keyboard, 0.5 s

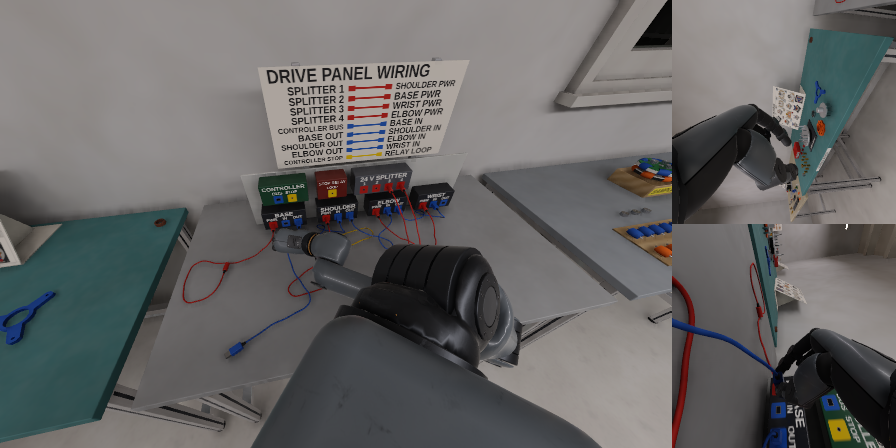R -164 532 469, -31 63 71, -94 -32 -12, 1, tips 12 34 123, 24 57 124, 6 45 63, -14 43 56. L -597 311 -205, -77 64 -5, 21 19 -96, 15, tips 17 -24 123, 25 -69 125, 6 -44 75, -13 -40 66. Base. Head -62 44. Camera 597, 0 69 72, 100 0 0

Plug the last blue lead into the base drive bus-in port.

R> a5 f11 w54 e3 x1
